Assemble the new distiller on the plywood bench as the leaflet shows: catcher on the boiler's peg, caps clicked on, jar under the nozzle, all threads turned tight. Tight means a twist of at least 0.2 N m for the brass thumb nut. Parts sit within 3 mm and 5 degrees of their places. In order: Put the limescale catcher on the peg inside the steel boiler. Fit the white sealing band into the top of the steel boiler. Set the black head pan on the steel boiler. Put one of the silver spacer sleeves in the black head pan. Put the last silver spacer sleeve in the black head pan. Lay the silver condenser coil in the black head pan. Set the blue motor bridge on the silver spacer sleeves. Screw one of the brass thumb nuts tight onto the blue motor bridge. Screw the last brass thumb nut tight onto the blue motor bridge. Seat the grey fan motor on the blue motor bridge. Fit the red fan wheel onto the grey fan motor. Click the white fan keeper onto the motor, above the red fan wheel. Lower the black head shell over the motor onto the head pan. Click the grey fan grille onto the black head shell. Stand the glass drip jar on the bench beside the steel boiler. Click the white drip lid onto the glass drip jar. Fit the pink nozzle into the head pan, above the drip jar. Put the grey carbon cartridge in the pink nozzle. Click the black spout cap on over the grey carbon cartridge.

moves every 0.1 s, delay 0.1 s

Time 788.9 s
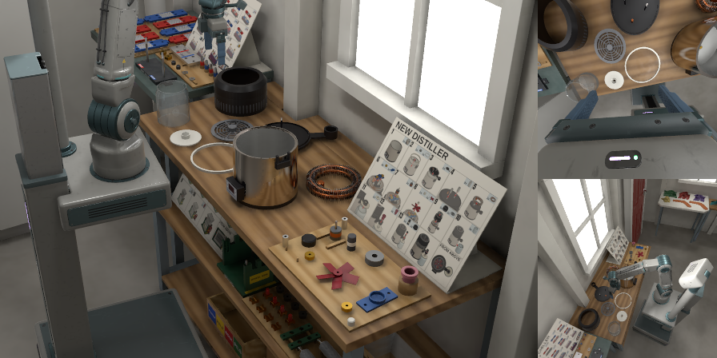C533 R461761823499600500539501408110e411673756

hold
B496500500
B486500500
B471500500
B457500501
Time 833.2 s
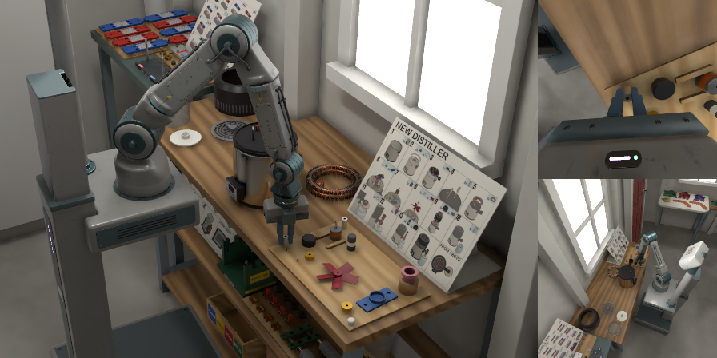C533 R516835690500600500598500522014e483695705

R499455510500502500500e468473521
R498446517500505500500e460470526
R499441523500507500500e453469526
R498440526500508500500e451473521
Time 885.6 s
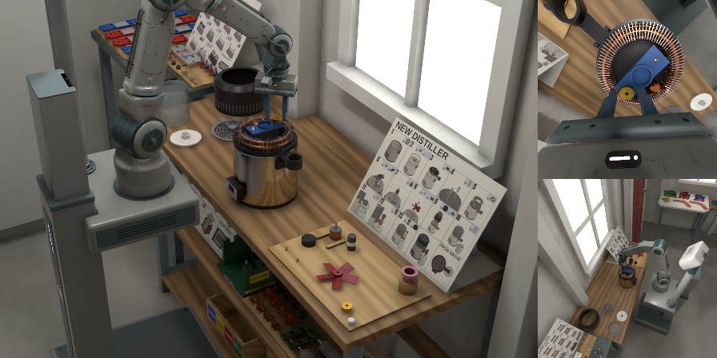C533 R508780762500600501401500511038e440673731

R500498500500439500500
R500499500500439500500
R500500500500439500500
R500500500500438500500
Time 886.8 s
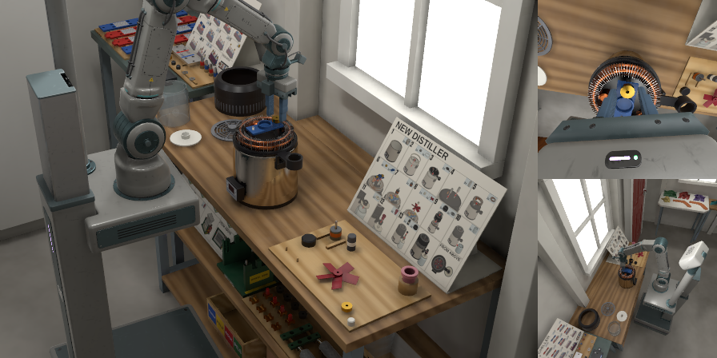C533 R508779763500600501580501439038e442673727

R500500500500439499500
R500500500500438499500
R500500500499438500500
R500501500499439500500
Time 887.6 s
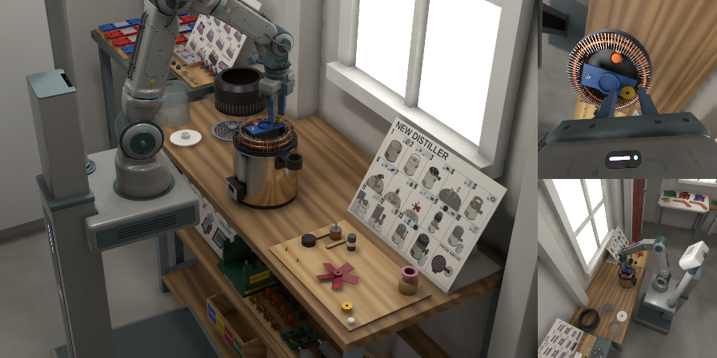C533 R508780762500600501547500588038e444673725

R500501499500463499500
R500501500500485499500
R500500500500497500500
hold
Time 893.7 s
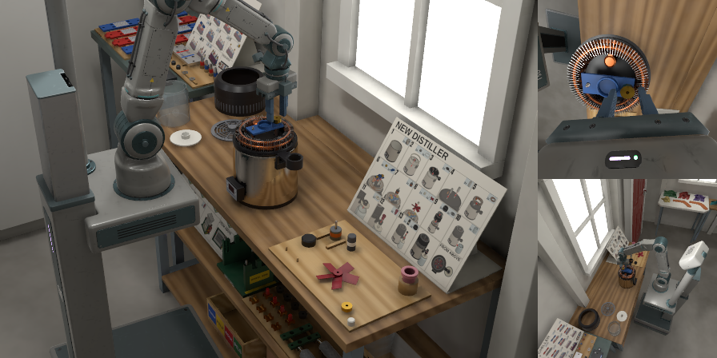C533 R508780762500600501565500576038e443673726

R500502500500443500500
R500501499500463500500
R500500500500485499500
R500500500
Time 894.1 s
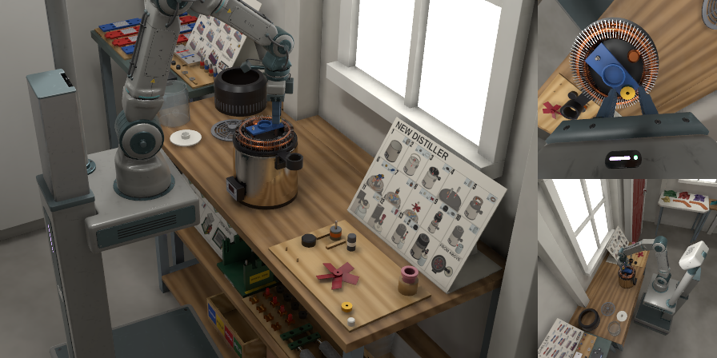C533 R508780762500600501505499600038e444673725

R500500500500500500500
hold
hold
R500500500500502500474
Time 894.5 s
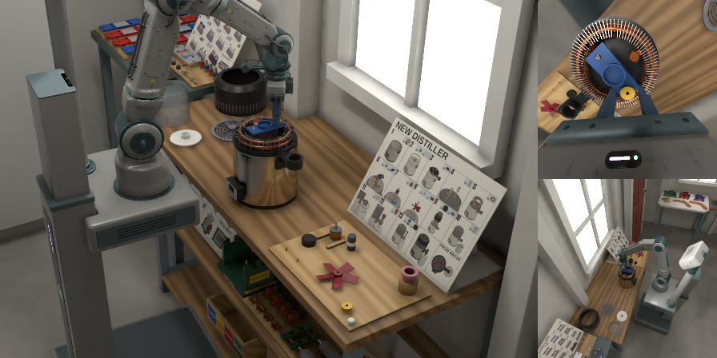C533 R508780762500600501505499600038e444674725

R500501500500507500500
R500501500500526500500
R500502500500547500500
R500502500500559500500
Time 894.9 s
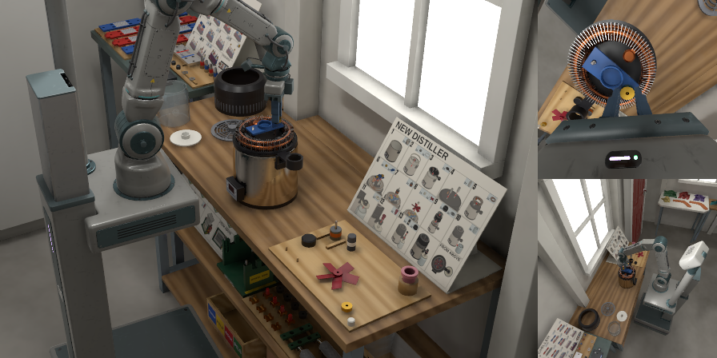C533 R508780762500600501528499596025e444674725

R500502500500562500500
R500502500501562500500
R500502500501562500500
R500502500500562500500
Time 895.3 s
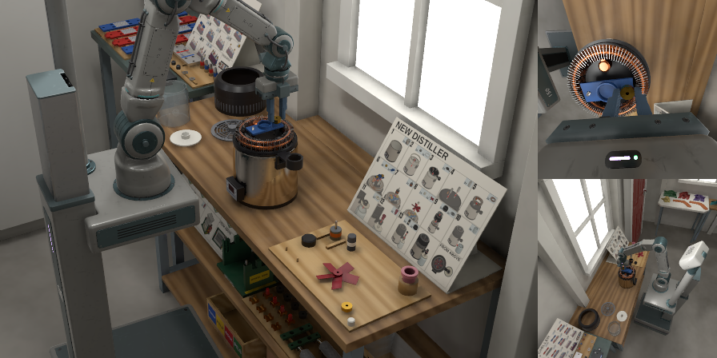C533 R508780762500600501595500531025e443673726

R500502500500562500500
R500502500500562500500
R500502501500562500500
R500502501501562500500
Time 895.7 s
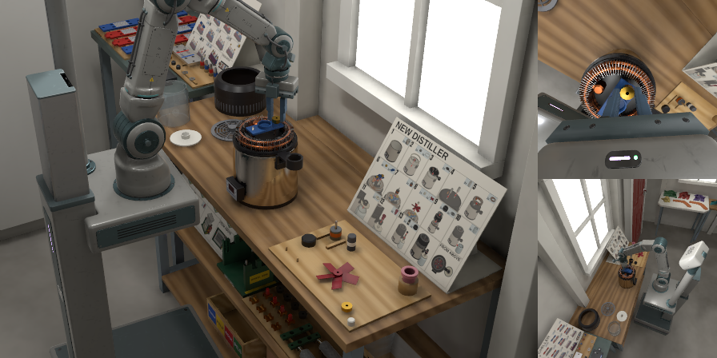C533 R508781762500600501590500457025e443673727

R500502500501562500500
R500502500501562500500
R500502500501562501500
R500502501501562501500
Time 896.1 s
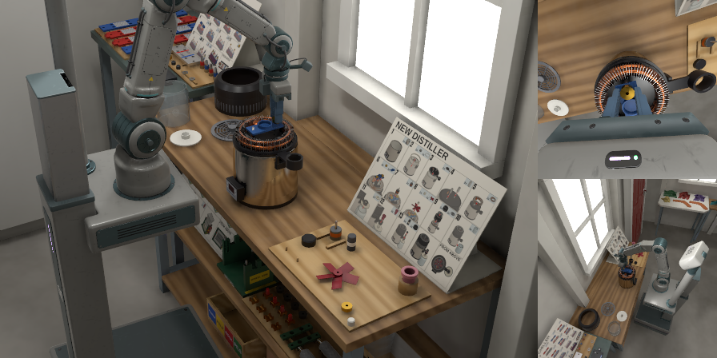C533 R508781762500600501515501401025e442673729

R500502501501562501500
R500502501500562500500
R500502500500562500500
R500502500501562500500
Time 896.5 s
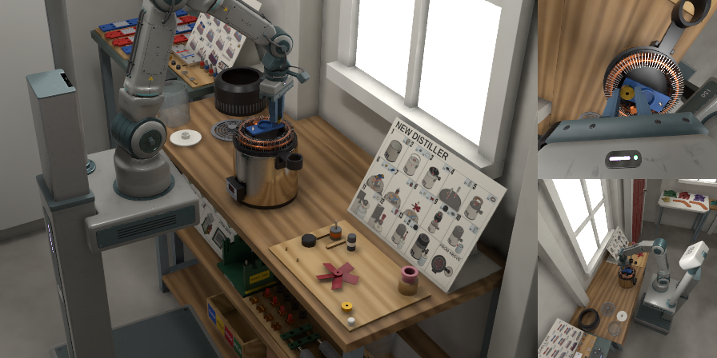C533 R508781762500600500443500418025e442674730

R500502500501562500500
R500502500501562500500
R500502501500562500500
R500502501500562500500e497501508
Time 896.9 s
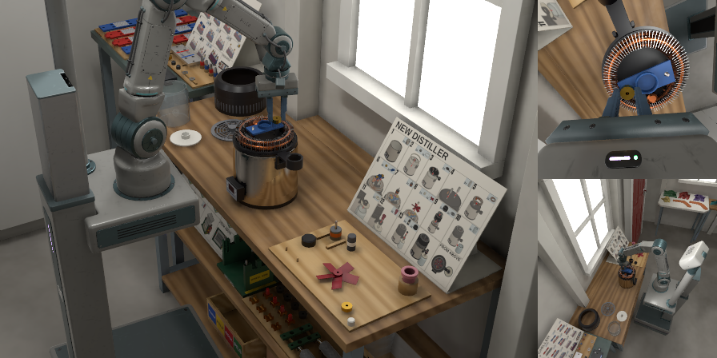C533 R508781762500600501400500502025e441674732

R500502501500558500500
R499501501501538500500
hold
R500501500500503500500
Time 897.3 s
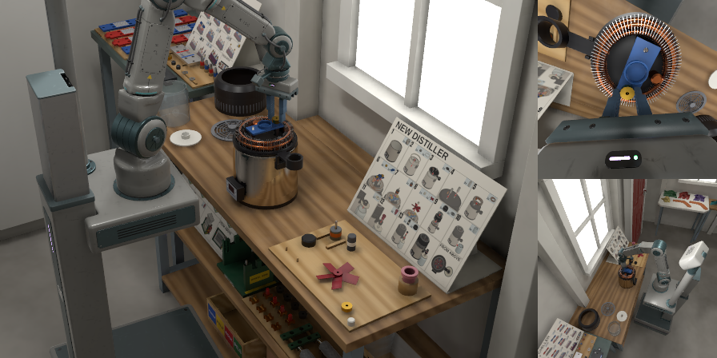C533 R508781763501600501415500553025e440674733

hold
hold
R500501500500499501513
R499500500500493501500
R500498500500473500500
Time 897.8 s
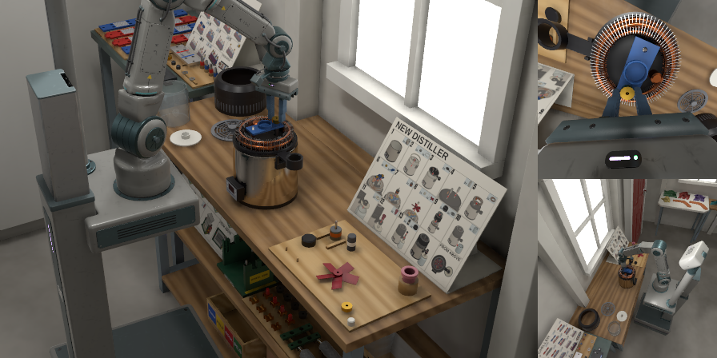C533 R508781763500600501415500553037e440674734

R500497500500453499500
R500497500500442499500
R500498500500439500500
R500498500500438500500
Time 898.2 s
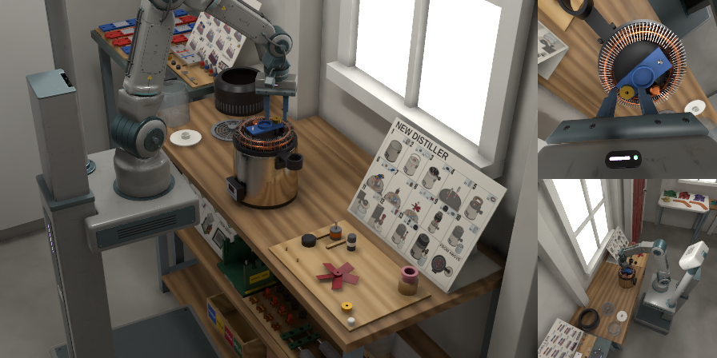C533 R508780763500600501400500501038e440674732

R501499500500439500500
R500500500500439500500
R500501499499439500500
R500500499499439500500
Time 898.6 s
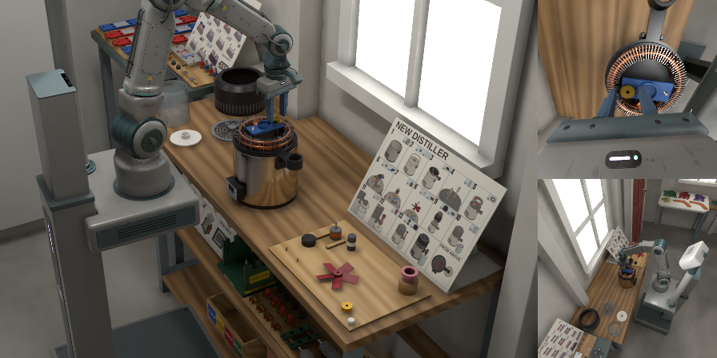C533 R508780763500600501444501417038e441673730

R500500500500439500500
R500500500500438500500
R500500500500438500500
R500500500500439500500
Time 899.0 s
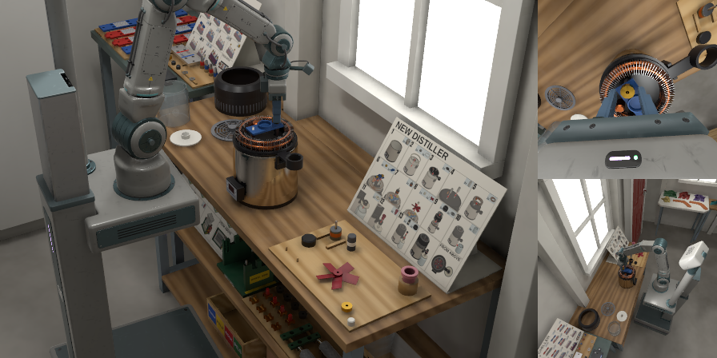C533 R508780762500600501516501401038e441673729

R500500500500439500500
R500500500500439500500
R500500500500439499500
R501500499500439499500
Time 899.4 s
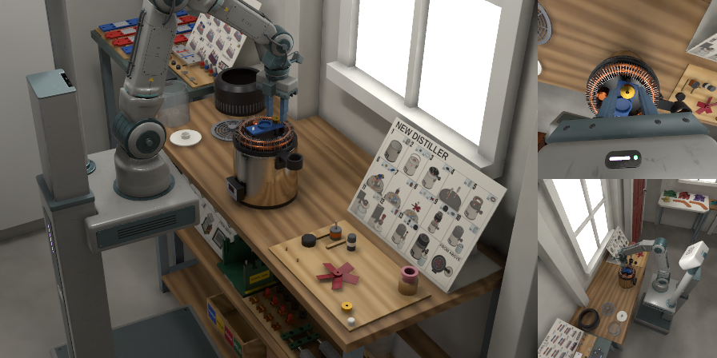C533 R508780763500600501586501448038e442673728

R500500499500439500500
R500500500499439500500
R500500500499438500500
R500501500500438500500
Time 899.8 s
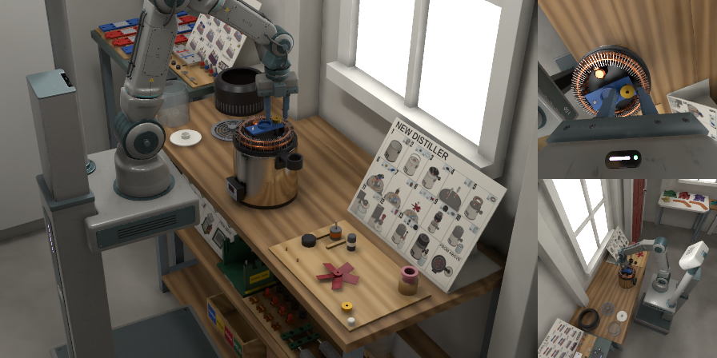C533 R508780762500600501595500532038e443673727

R500502500500439500500
R500503500500439500500
R500502500500443499500
R500501500500463500500
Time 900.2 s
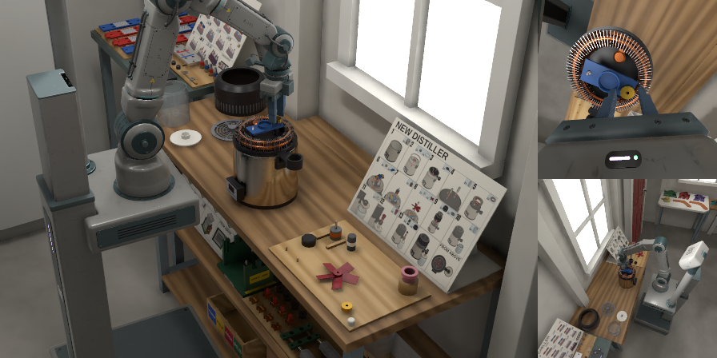C533 R508780762500600501527500596038e444674725

R500500500500485500500
hold
hold
R500500499
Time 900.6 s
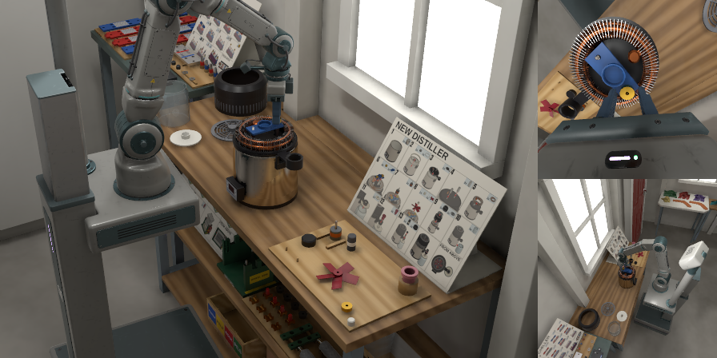C533 R508781762500600501505499600038e444674725

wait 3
R500500500500502500474
R500501500500507500500
R500501500500526500500
R500501500500546500500
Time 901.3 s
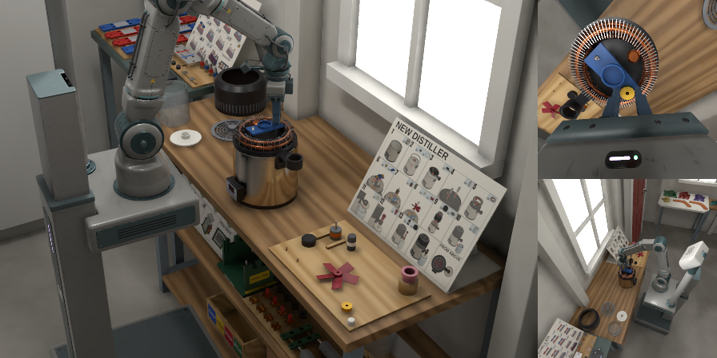C533 R508781762500600501509499600025e444674725

R500502500500558500500
R500502500501561500500
R500501501501562500500
R500501501500561500500
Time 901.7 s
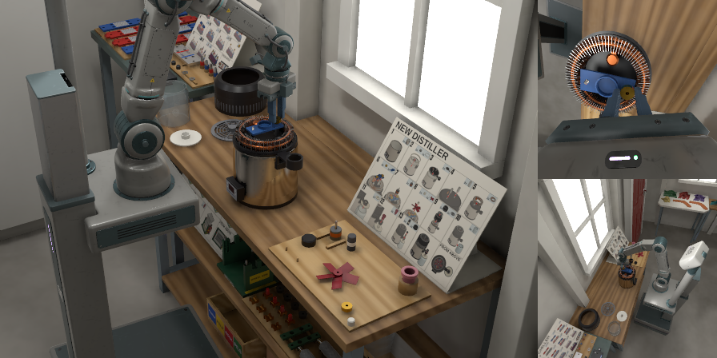C533 R508781762500600501573500569025e444674726

R500501501500561500500
R500501501500561500500
R500501501501561500500
R500501501501561500500
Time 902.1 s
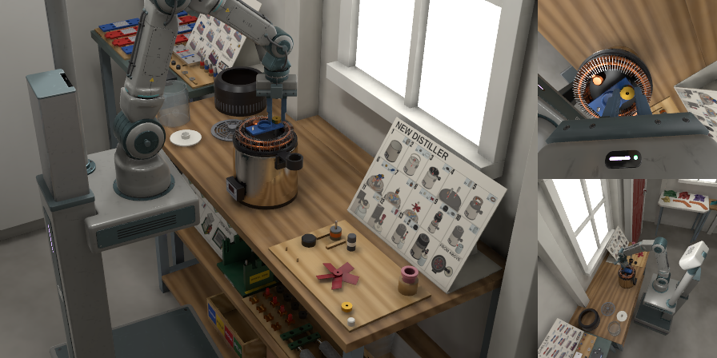C533 R508781762500600500599500490025e443674727

R500501501501561500500
R500501501501561500500
R500501501501561500500
R500501501501560501500
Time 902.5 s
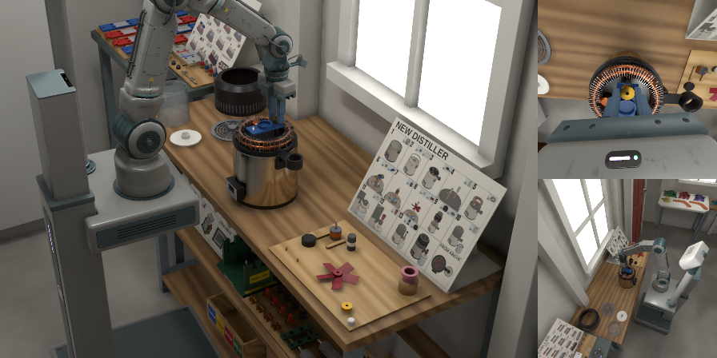C533 R508781762500600501557500418025e442674729

R500501501501560501500
R500501501501561500500
R500501501501561500500
R500501501501558500500e497501507
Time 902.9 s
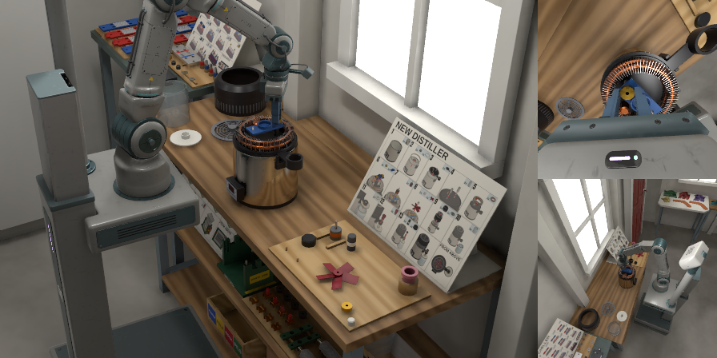C533 R508781762500600500475500403025e442674730

R500501501501545500500
R500501500500531500500
R500501500500523500500
R500501500500521500500
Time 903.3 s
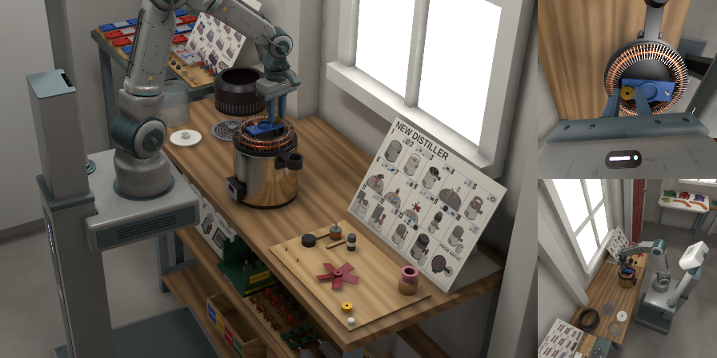C533 R508781763500600501419500441025e441674732

R500501500500521500500
R500501500500521500500
R500501500501521500500
R500501500501521500500
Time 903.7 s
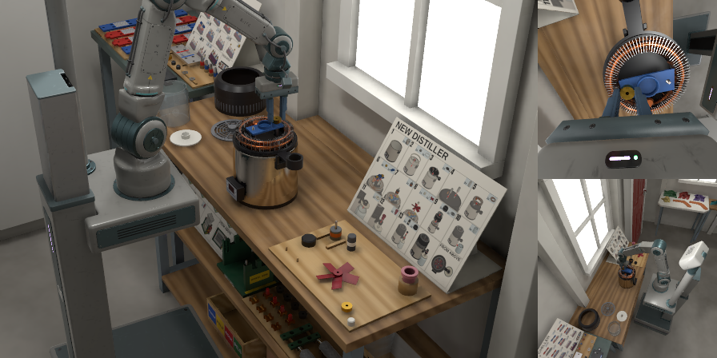C533 R508781763500600500405500467025e440674733

R500501500500516500500
R500501500500511500500
R500501500500508500500
R500500500500500500500
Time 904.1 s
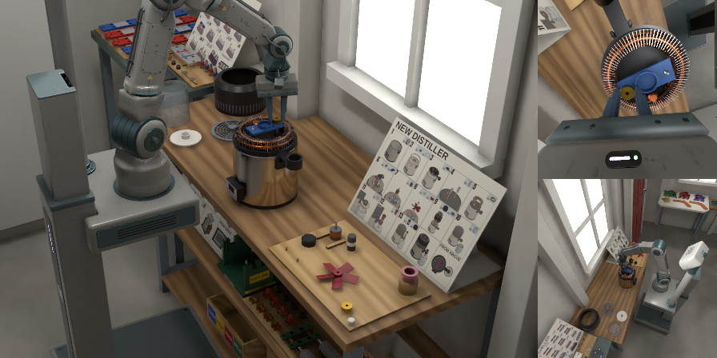C533 R508781763500600501401500487025e440674733

hold
hold
hold
hold
R500500500500502500500
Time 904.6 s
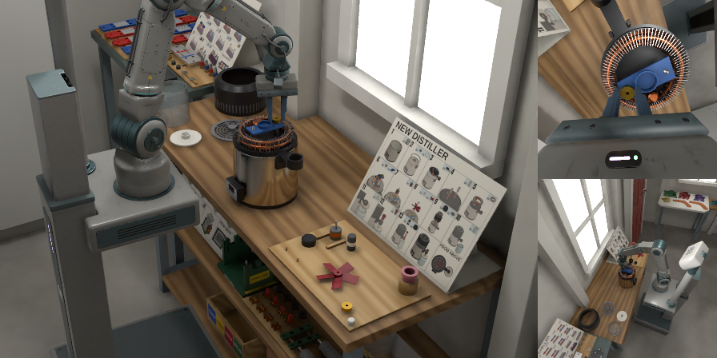C533 R508781763500600501401500486025e440674733

R500500500500504500500
R500500500500504500500
hold
hold
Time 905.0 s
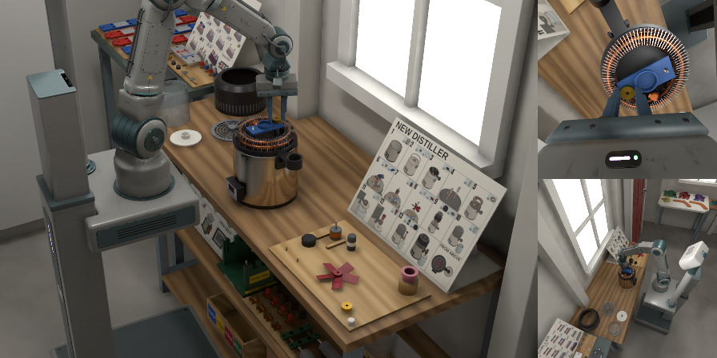C533 R508781763500600501401500489025e440674733

R500500499500501500510
R500500499500501500509
R500500500
hold
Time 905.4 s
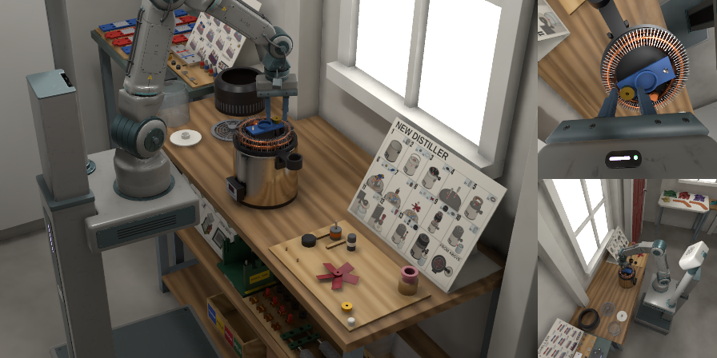C533 R508781763500600501401500490034e440674733

hold
hold
R501487498500500500508
R502476493
R506477480500497500500
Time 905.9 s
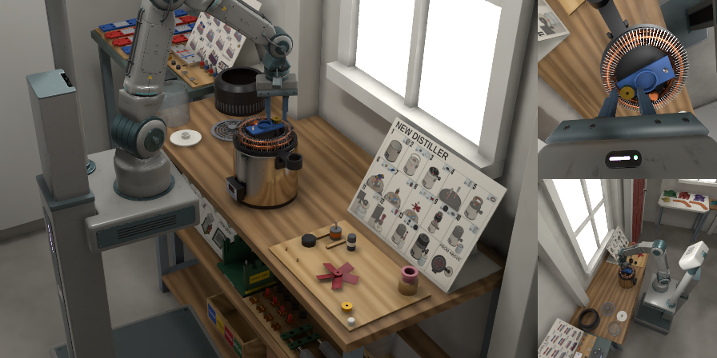C533 R508780763500600501400500490041e440674732

R510489465500495500500
R516503451500492500500
R518511441500491500500
R520516437500490501500
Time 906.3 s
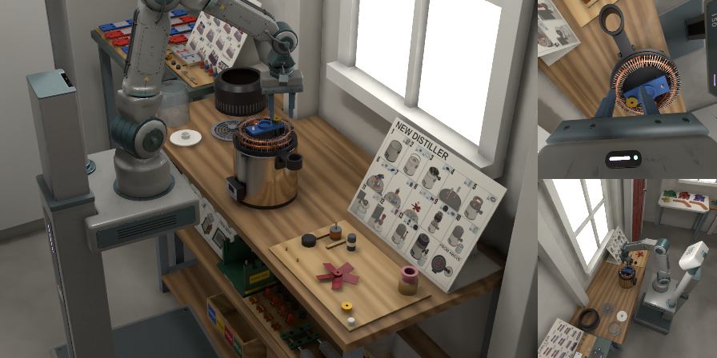C533 R513774750500600501401500484042e438673727

R520516436499490500500
R520517437499490500500
R519518437500490500500
R520521438500490500500
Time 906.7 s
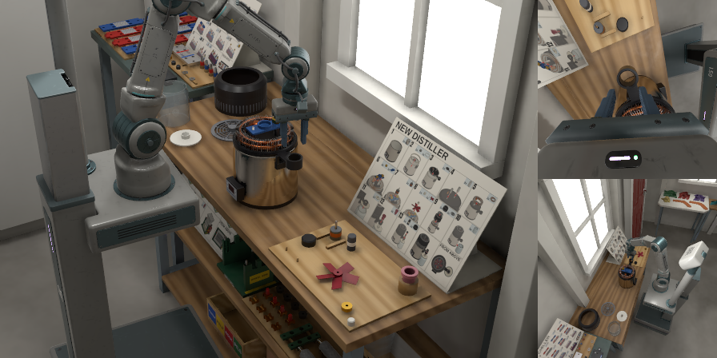C533 R521781724500600501405500470042e447675726

R520524438499490500500
R519525439499491500500
R519526440499491500500
R519526440499490499500
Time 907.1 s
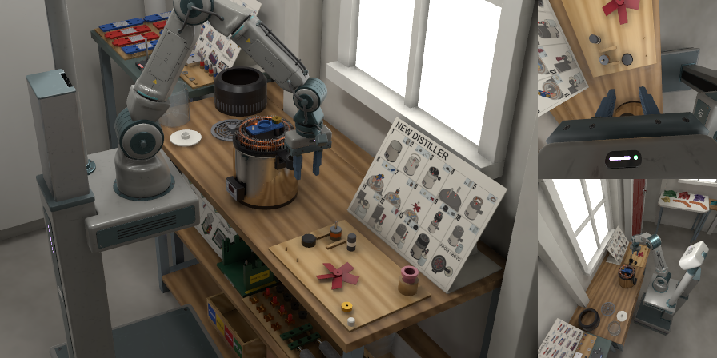C533 R531791696499600501410499456042e467682720

R519526439499490499500
R519525439500491500500
R519526439500491500500
R519526440500490500500
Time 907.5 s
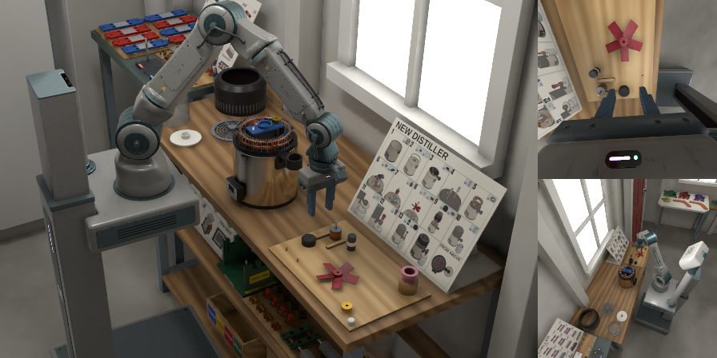C533 R540802671499600500417499444042e482693708

R519526440499490499500
R520525440499490499500
R519526440499491499500
R519528443500491500500
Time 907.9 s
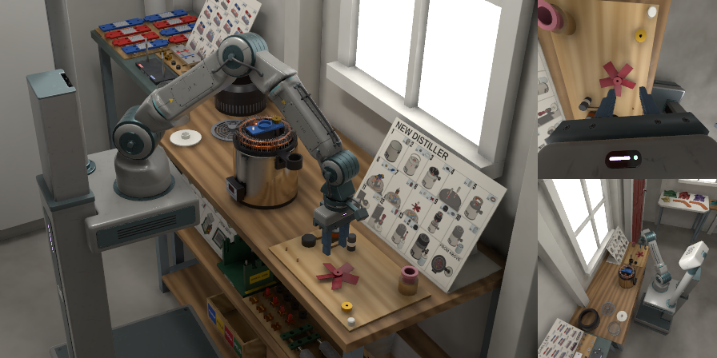C533 R548813646500600500426500433042e492708691

R517529449500492500500
R512528466
R506525484499498499500
R502515497
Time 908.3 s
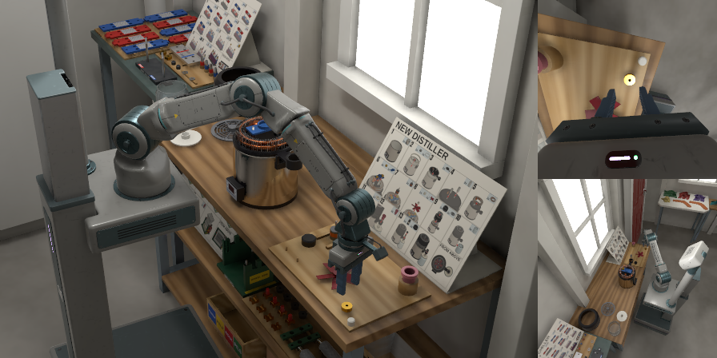C533 R554825628499600501432500427042e497723679

hold
hold
hold
hold
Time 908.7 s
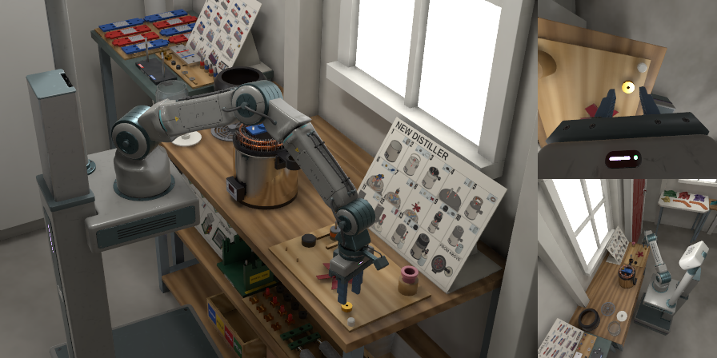C533 R554828628500600500432500426042e498724679

R500500500
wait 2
R499509500500503500500
R499517500500505500500
R499520500500505500500
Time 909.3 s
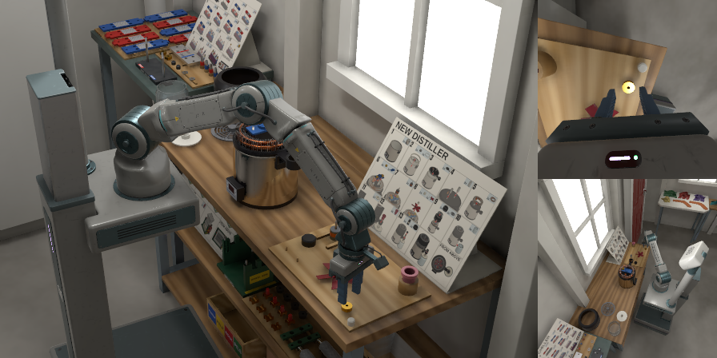C533 R554830628500600500430500428042e498726679

R500516500
R499510500
hold
hold
